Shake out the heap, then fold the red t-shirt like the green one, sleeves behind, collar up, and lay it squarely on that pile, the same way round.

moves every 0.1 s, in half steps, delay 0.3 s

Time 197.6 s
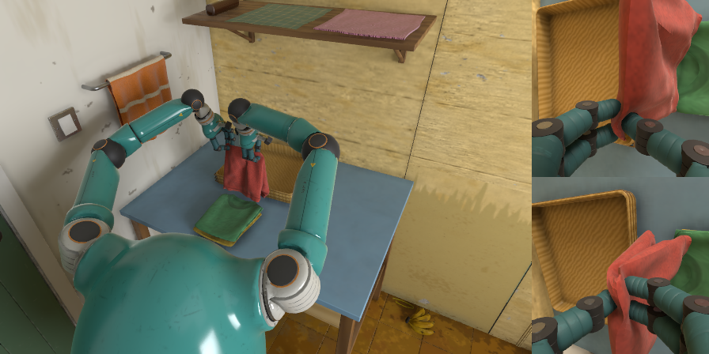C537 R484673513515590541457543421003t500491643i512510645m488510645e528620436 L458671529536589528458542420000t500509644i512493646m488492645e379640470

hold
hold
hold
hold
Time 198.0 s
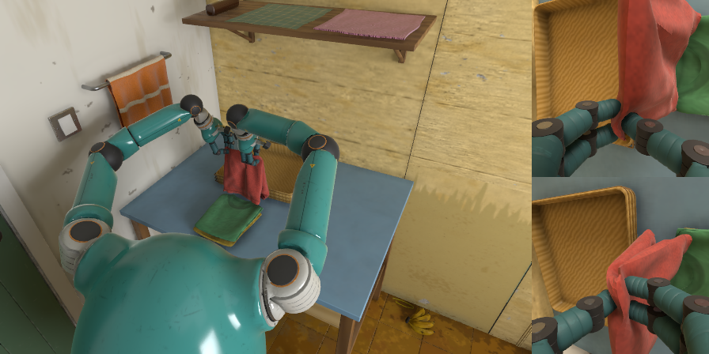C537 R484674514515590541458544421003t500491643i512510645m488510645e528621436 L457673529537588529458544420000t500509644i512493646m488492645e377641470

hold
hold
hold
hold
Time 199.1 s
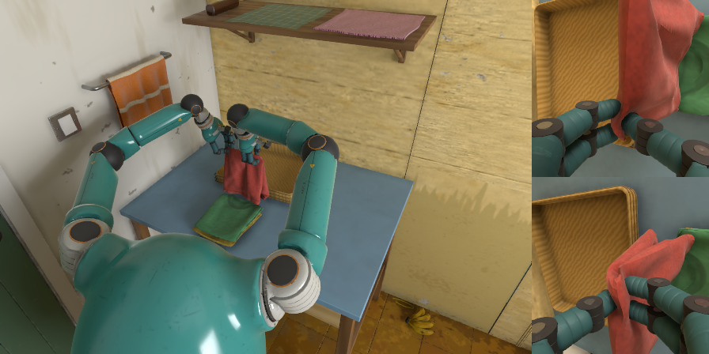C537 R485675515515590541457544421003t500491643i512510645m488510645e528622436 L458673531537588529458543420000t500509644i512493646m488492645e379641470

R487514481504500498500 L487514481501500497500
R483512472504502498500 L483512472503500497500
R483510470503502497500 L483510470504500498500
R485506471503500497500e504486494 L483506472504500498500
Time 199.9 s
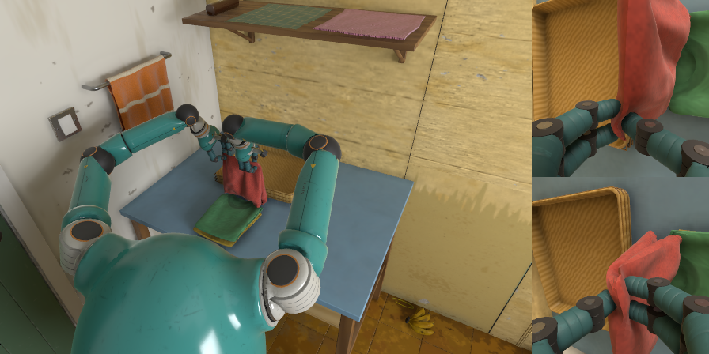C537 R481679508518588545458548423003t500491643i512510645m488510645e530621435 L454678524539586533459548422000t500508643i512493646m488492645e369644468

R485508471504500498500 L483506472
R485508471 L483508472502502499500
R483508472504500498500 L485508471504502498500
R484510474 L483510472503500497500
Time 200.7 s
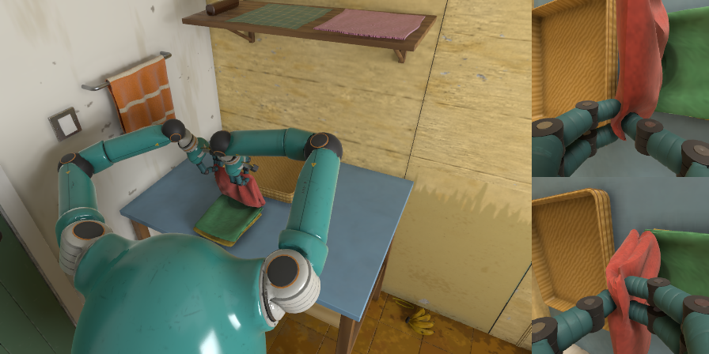C537 R474683496520585549460553425003t500491643i512510645m488510645e529619435 L447681512542583537461553425000t500508643i512493646m488492645e355646463

R494506487 L494506487
R497504493 L497504493
hold
hold
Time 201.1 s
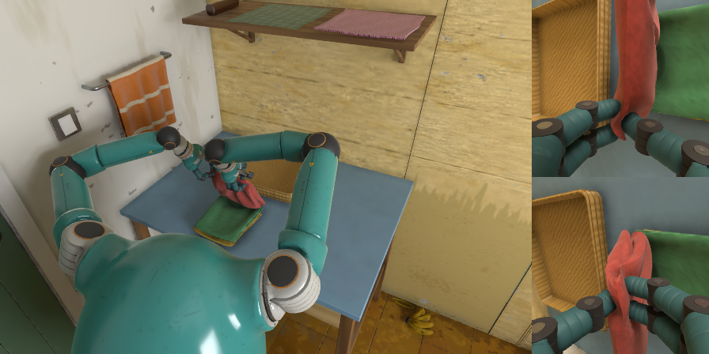C537 R472684492521584550460554426003t500491643i512510645m488510645e528619435 L445683508542582538461554426000t500508643i512493646m488492645e351646461

hold
hold
hold
L500498500502500499500
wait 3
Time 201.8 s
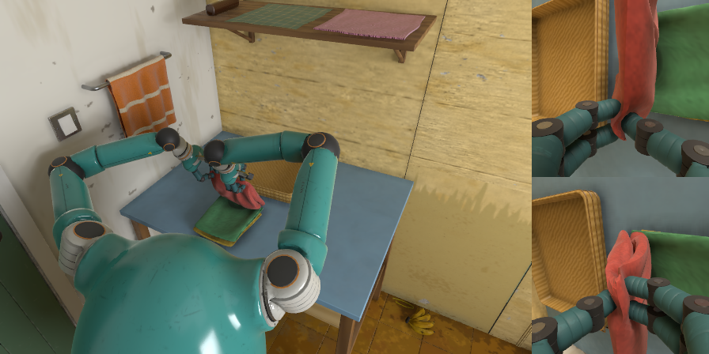C537 R472685492521584550460554426003t500491643i512510645m488510645e528619435 L445683508542582538461554426000t500508643i512493646m488492645e351646460

R496504495502500499500 L496504495
R493508490 L493508490
R490512482504500498500 L490512482502500499500
R488516477e488498503 L487516475504500498500
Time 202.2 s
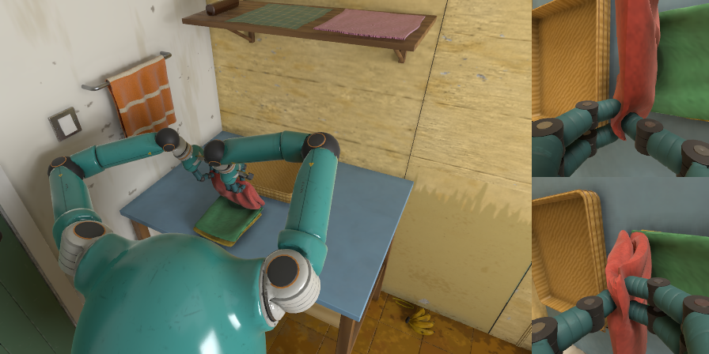C537 R472685491521584550461554426003t500491643i512510645m488510645e528619435 L445684507542582539461555426000t500508643i512493646m488492645e350646460

R484520474504502498500e486498504 L483520472504500498500
R483522472505500498500e485504506 L483520472504500498500
R485526471504500498500e486508508 L483524472504500498500
R487522475504500498500e485504506 L486522473504500498500
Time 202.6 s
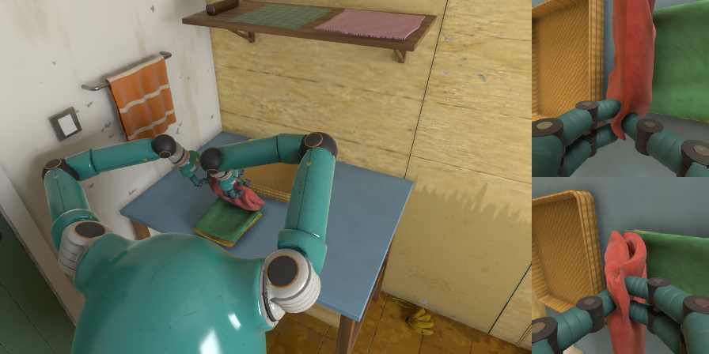C537 R469688487522582553461557427003t500491643i512510645m488510645e526619436 L442687503543581541462557427000t500508643i512493646m488492645e346647457

R485524476504500498500 L486524473504500498500
R485526476504500498500 L485526476503500497500
R485528476504502498500 L485526476
R486528478504500498500 L488528477502500499500
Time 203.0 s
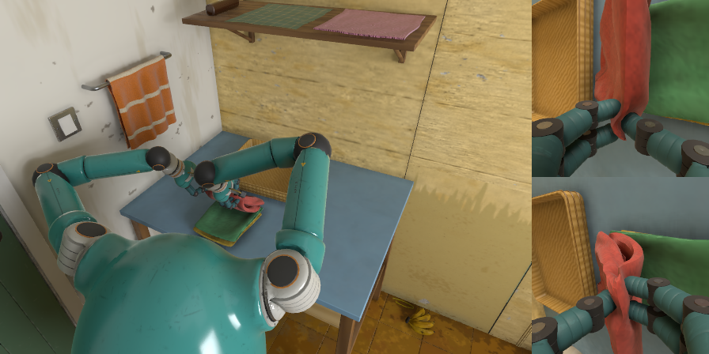C537 R466693481523580555462559429003t500491643i512510645m488510645e522621437 L439692497544579543462560429000t500508643i512493646m488492645e341648454

R488528477504500498500 L488530477504500498500
R489530479504500498500 L488530477504500498500
R489532479504500498500 L487530480504500498500
R489530481504500498500 L487530481505500496500
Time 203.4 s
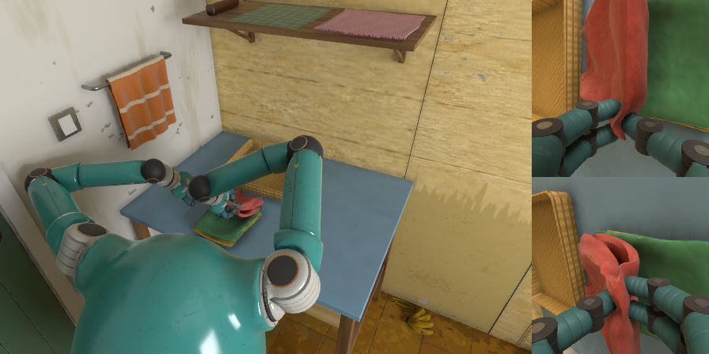C537 R462700476524578558463562431003t500491643i512510645m488510645e518624439 L436699491545577545464562431000t500508643i512493646m488492645e337650450

R487530481505500498500 L489532481505502496500
R488532483505500498500 L489532479504502498500
R490534482504500498500e472516506 L489532481504500498500
R491534484504500498500 L491534484505500498500
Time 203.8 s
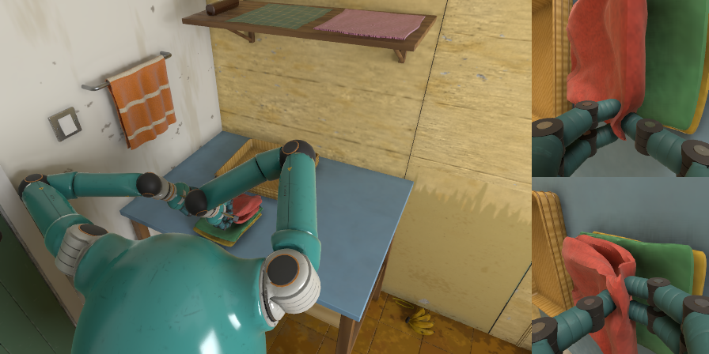C537 R460707471525576560464565433003t500490643i512510645m488510645e513628441 L433706487547574548464565433000t500508643i512493646m488492645e333653447

R492534486503500497500 L492534486
R493532488503500497500 L494532487502500499500e493512494
R497524493 L496524491501500497500
R498516496 L498516495
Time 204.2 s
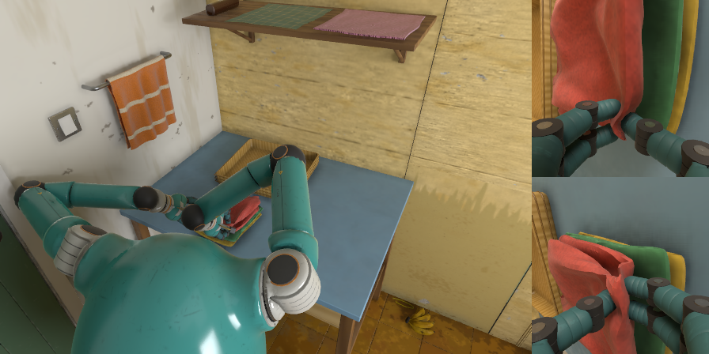C537 R458715468527574562465568435003t500490643i512510645m488510645e507633442 L431713484547572550465568435000t500508643i512493646m488492645e331657444

R498508496
hold
L500502500
hold
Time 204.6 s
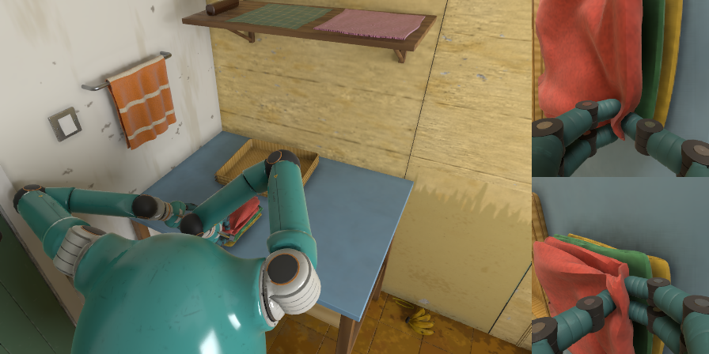C537 R458718467527573563466568435003t500490643i512510645m488510645e505636443 L431716483548572550466568435000t500508643i512493646m488492645e330658443

hold
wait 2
R501500502502502499500
hold
hold
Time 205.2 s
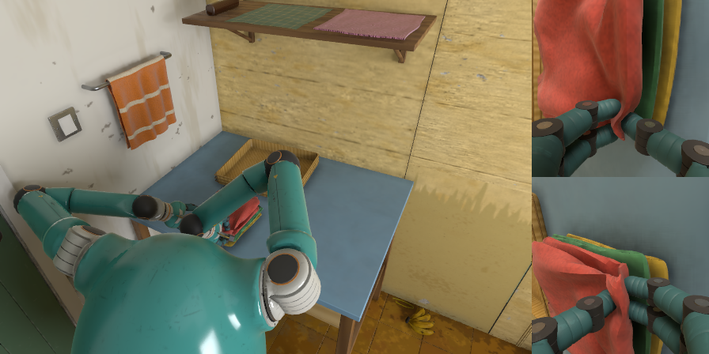C537 R458718467527573563466568435003t500490643i512510645m488510645e505636443 L431716483548572550466568435000t500508643i512493646m488492645e330658443

R500500500
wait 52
Rt500523487i500482492m500482492 Lt500492496i500507496m500506497
Rt500508495i500494497m500494497 L500498500t500501500i500498499m500498500
Rt500493501i500506501m500506501 Lt500510502i500490501m500491502
Rt500489502i500509502m500509502 Lt500512502i500489501m500489501
Rt500489502i500510502m500510502 Lt500512502i500488501m500489501
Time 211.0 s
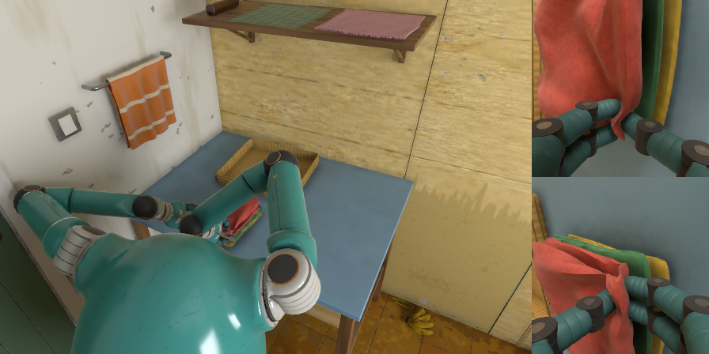C537 R458718467528573563465569436003t500490644i512510645m488510645e505636443 L431716483548572550466568435000t500509643i512492645m488491645e330658443

Rt500491501 Lt500506501i500494501m500494501
Rt500497500i500502500m500503500 Lt500502500i500498500m500498500
Rt500499500i500502500m500502500 Lt500502500i500498500m500498500
Rt500498500i500503500m500503500 Lt500503500i500497500m500497500
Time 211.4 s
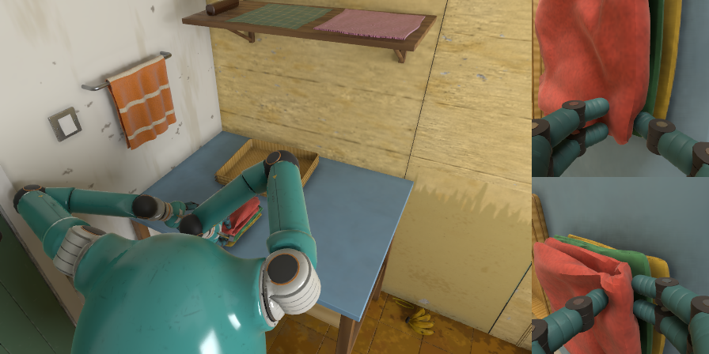C537 R458718467528573563465569436024t500479645i512519647m488519647e505636443 L431716483548572550466568435024t500521646i512480647m488480646e330658443

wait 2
Ri500502500m500502500 Lt500501500
Rt500499500 L500498500t500501500i500499500m500499500
R500500500498500501500t500499500 Lt500501500i500499500m500499500
R500498500 L500496500t500501500m500498500
R500498500499500503500t500499500i500501500m500501500 L500496500499500503500t500501500i500499500
